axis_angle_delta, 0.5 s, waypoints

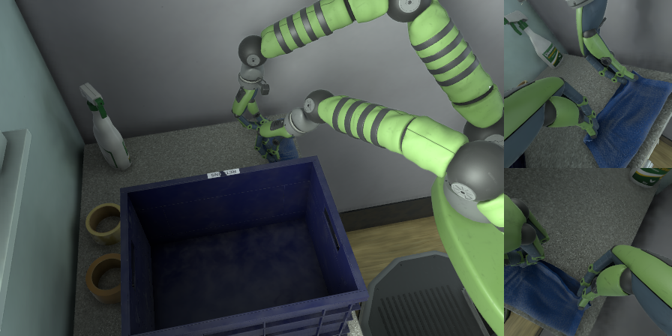R 585 -499 946, -50 -3 -87, 86 5 -50, 0, tips 15 29 147, 23 43 143, 6 43 143. L 578 -369 947, 0 0 -100, -90 45 0, 0, tips 14 -35 146, 23 -42 143, 6 -47 145. Camera 765 387 1885, -10 -61 -79, -98 19 -3

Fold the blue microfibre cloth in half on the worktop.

right position: 0.3 -0.5 -0.1; gripper: 0.2; thumb: 0.0 -0.2 0.0; index: 0.0 1.0 0.0; middle: 0.0 1.1 0.0
left position: -0.1 -0.4 -0.1; thumb: 0.1 0.4 0.0; index: 0.1 -0.9 0.0; middle: 0.0 -0.6 -0.2
